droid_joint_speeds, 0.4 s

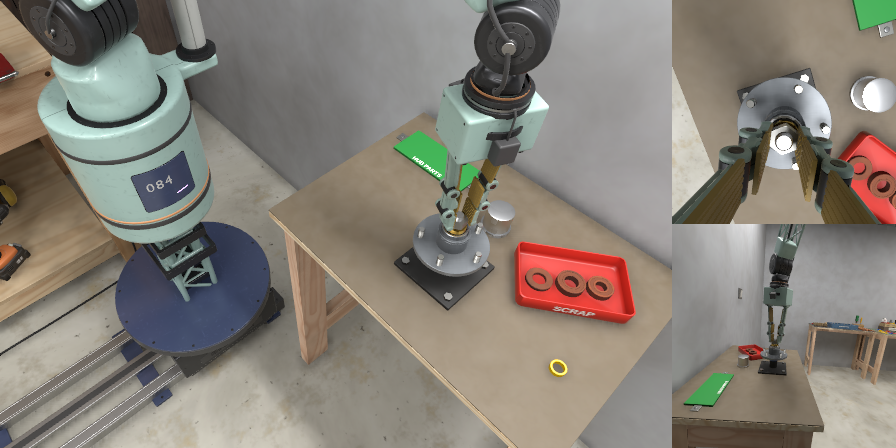R joints -26 36 110 0 34 -130, 674 314 166, 0 0 -100, 40 91 0, 29. Torso joints 143. Base. Camera 947 -194 805, -48 40 -78, 65 76 0

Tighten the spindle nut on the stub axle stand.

[0.00, 0.00, 0.00, 0.01, 0.00, 1.50, 0.99, 0.000, 0.000, 0.000, 0.000]
